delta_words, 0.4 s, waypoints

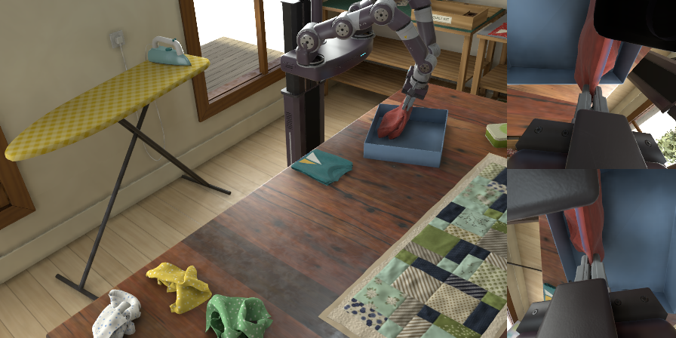R 570 1052 1939, -23 95 23, 89 30 -33, 7. L 617 1054 2063, -24 95 22, -89 -30 33, 8. Base. Camera 1214, -5 56 83, 100 9 0

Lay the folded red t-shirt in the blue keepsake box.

R right 90 down 82 near 35 tipnear 8 tipright 8 close 2 L right 89 down 83 near 34 tipnear 8 tipright 8 close 1 B500500500
